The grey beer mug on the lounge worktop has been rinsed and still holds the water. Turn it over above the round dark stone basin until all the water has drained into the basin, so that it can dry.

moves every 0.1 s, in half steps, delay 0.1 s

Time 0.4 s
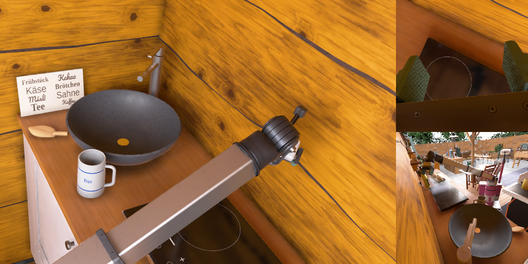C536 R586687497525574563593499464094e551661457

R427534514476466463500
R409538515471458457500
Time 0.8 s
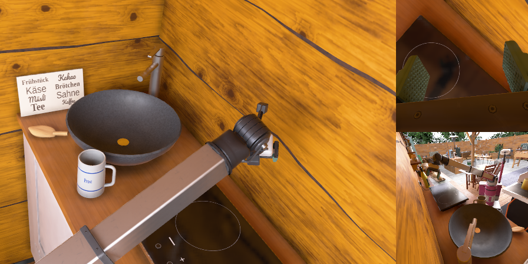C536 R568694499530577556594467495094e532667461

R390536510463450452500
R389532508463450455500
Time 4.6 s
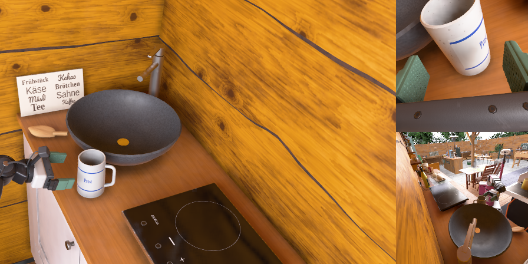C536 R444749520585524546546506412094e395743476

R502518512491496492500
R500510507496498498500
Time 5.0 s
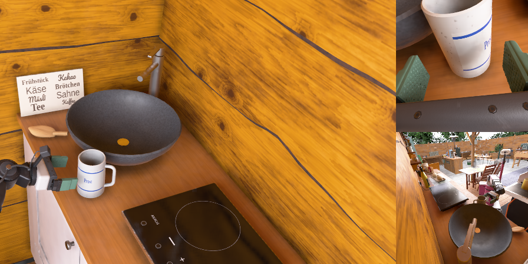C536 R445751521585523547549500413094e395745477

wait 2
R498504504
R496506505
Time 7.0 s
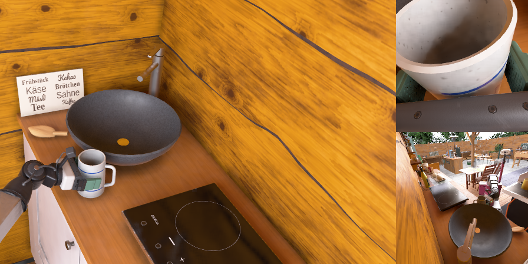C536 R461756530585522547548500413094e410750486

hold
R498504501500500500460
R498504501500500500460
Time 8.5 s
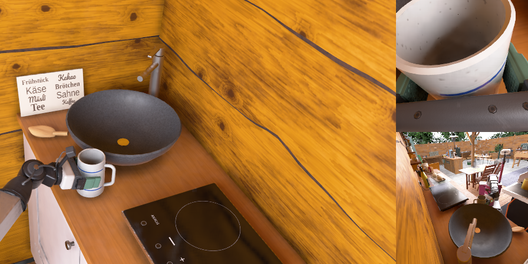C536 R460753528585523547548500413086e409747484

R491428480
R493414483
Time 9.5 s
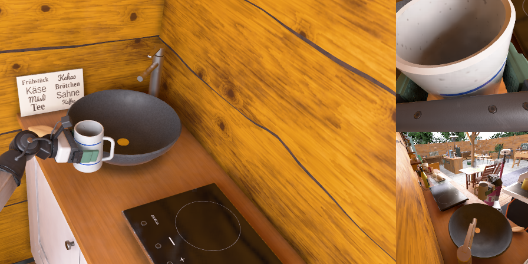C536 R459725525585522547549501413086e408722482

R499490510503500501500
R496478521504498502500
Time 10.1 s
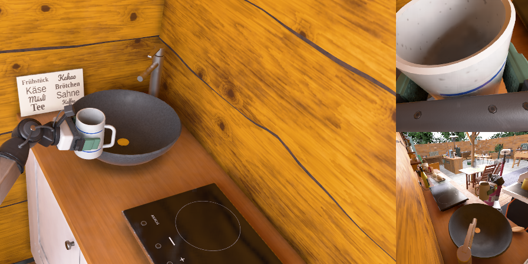C536 R457718539582522552551513415086e408716493

R484502617522494515500
R485504619522492515500
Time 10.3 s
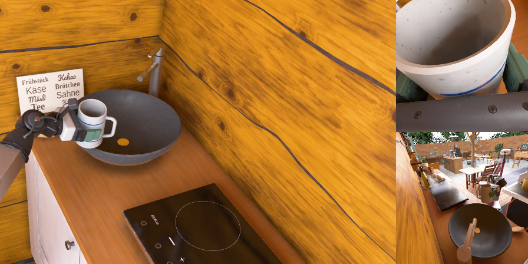C536 R456718551580523556551523417086e408716503

R486504616522492515500
R488502615523492517500
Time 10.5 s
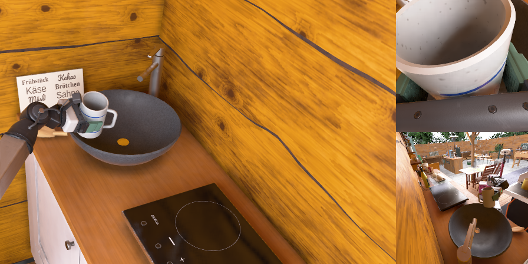C536 R455719563577522560552532421086e408716513

R486502616522492518500
R486502616523492519500
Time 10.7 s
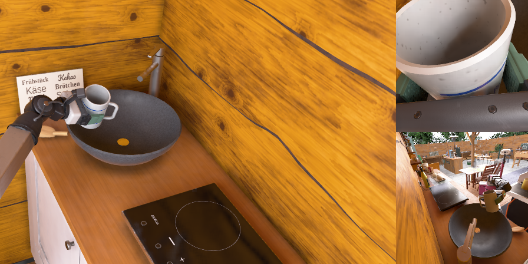C536 R454719575574522564552542425086e409716523

R486500616523494519500
R488500615524494521500
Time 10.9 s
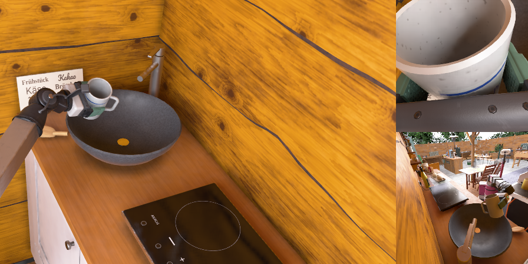C536 R452719586571522567550552430086e409716533

R488504615526494525500
R490508607529496530500
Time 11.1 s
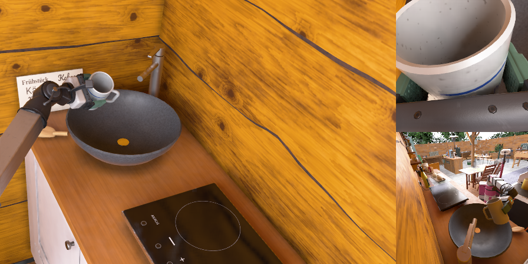C536 R451719598567522571546562437086e410716543

R492512583532500535500
R495516556532502537500
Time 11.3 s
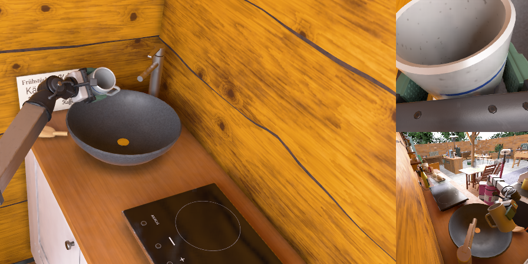C536 R451720608564523573538574444086e411716551

R498520529532504535500
R502520512527506531500
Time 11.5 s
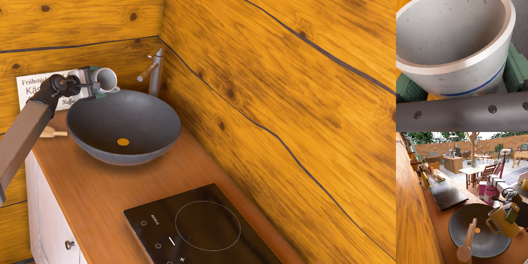C536 R450722611562522575526584453086e412718554

R504516502522506527500
R503516501520506523500
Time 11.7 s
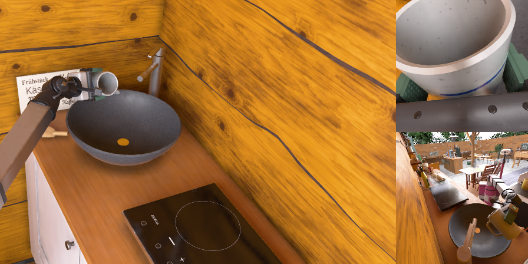C536 R451723611562522575517590460086e412719554

R503516501517504522500
R505516501516504521500
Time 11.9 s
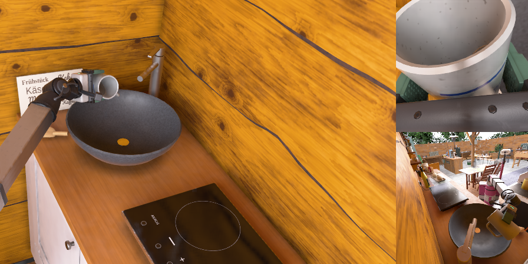C536 R451725611561522576508593466086e413721553

R507512500516504521500
R506512499518506520500
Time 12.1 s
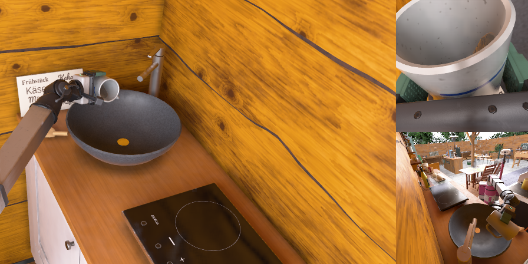C536 R452726611561523576501596471086e414722553

R506510499519506521500
R506508499517506522500
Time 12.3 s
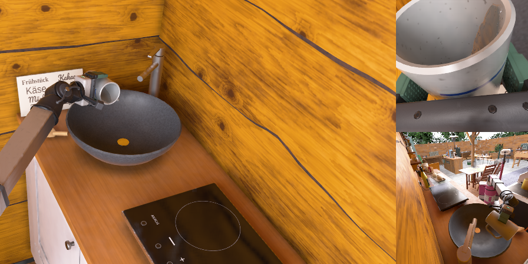C536 R453727611561522576493597478086e415723553

R506506499516504521500
R508504498516506521500
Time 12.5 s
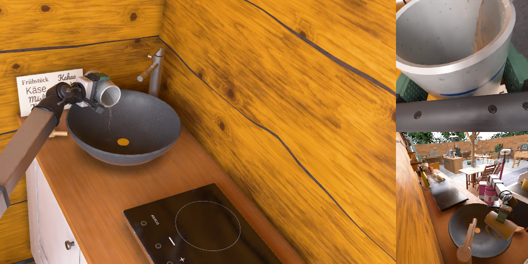C536 R454727610560523576485597483086e416723552

R508502498516506521500
R508500498516506521500
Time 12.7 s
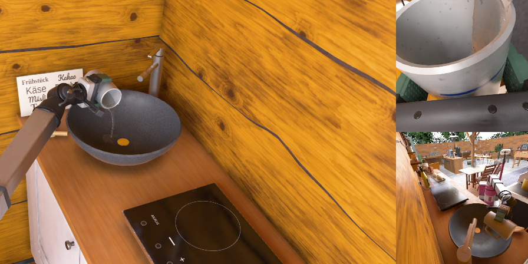C536 R455727610560523576477597490086e417723552

R510498497520506523500
R513498495522508527500
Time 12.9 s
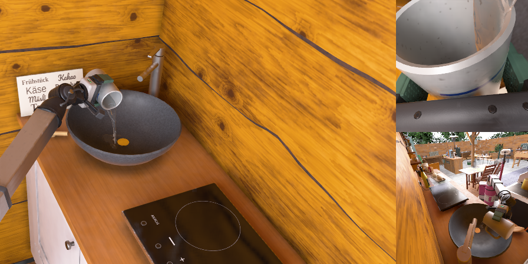C536 R456727609560523577469595497086e418723551

R517494490525510532500
R521494488530510536500
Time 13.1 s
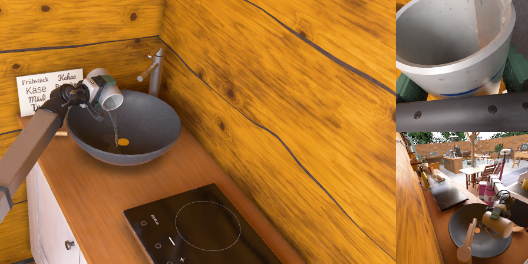C536 R458726608560523576458591506086e419722550

R523494487532510539500
R523496487532512539500
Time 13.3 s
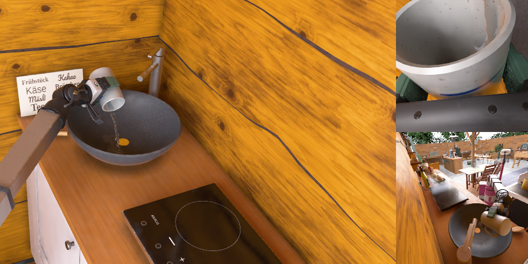C536 R461725607560522577446582518086e422721548

R521498488530510536500
R518502487524508530500
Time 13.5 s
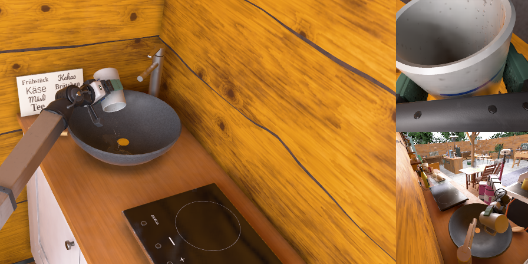C536 R463725605560522577436571529086e424721547

R511504491517506522500
R507504496510504513500
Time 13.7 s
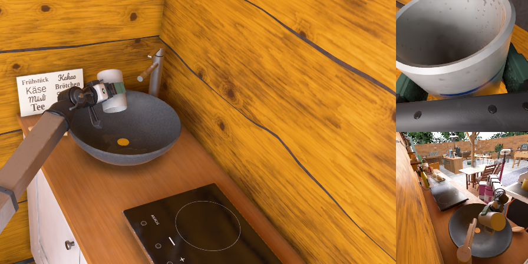C536 R465725604560523577431563535086e426721546

R503502501506502506500
hold
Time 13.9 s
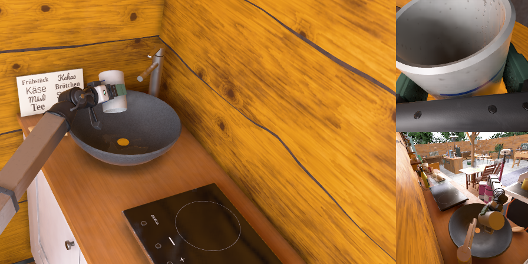C536 R465725603560523577430561537086e426721545

hold
hold
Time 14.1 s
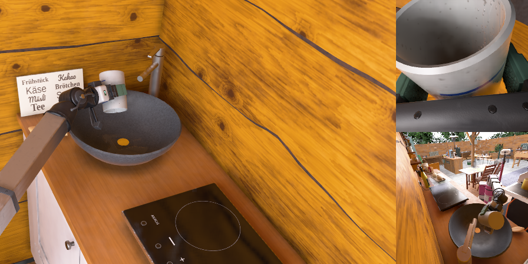C536 R465725603560523577430561537086e426721545

hold
hold
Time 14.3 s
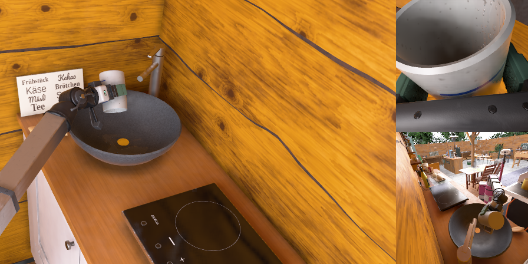C536 R465725603560523577430561537086e426721545

hold
hold
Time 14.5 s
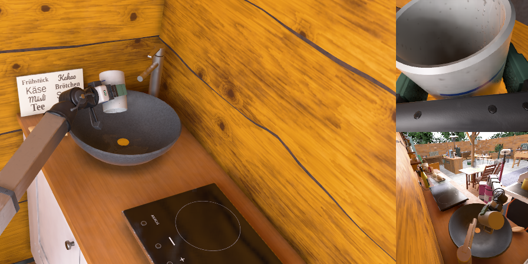C536 R465725603560523577430561537086e426721545

hold
hold
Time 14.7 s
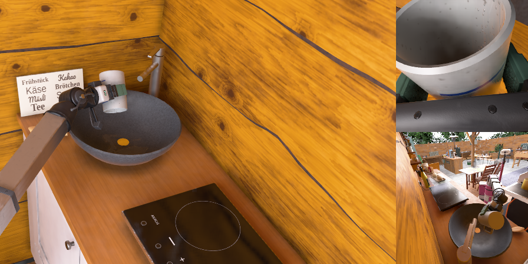C536 R465725603560523577430561537086e426721545

hold
hold
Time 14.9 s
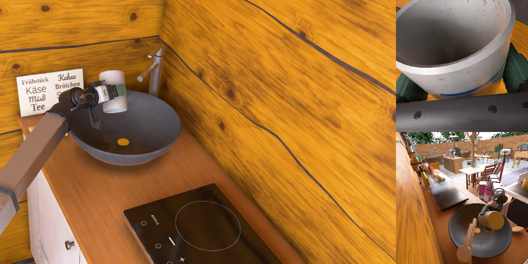C536 R465725603560523577430561537086e426721545

R496502505498500497500
R492502507494498490500
